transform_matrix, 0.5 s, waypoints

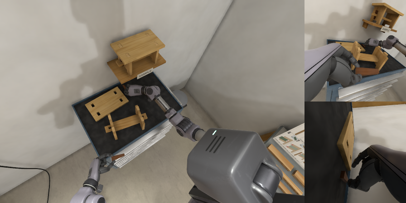R 764 -235 42, 79 -9 -60, 28 93 23, 20, tips 15 22 124, 23 70 126, 5 44 75, -11 40 66, -27 38 60. L 441 154 158, -17 -77 -61, -97 24 -4, 7, tips 16 -31 124, 22 -62 125, 5 -45 63, -12 -43 55, -28 -41 51. Base. Camera 298 130 1001, 25 -40 -88, -71 -70 11
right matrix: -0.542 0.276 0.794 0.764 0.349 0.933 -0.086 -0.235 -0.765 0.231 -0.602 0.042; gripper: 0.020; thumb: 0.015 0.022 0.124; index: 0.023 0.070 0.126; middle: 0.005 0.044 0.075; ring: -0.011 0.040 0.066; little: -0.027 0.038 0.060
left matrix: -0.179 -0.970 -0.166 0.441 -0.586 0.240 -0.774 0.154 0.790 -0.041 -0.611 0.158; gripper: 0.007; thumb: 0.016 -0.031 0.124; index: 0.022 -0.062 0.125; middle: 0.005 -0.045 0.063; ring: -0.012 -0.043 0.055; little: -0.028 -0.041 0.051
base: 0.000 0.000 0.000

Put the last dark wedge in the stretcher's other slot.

right matrix: -0.543 0.277 0.793 0.768 0.350 0.933 -0.086 -0.236 -0.764 0.231 -0.603 0.034; ring: -0.011 0.040 0.065
left matrix: -0.178 -0.970 -0.166 0.442 -0.586 0.240 -0.774 0.154 0.791 -0.041 -0.611 0.158; gripper: 0.000; thumb: 0.018 -0.040 0.122; index: 0.021 -0.053 0.122; middle: 0.005 -0.045 0.064; little: -0.028 -0.041 0.050
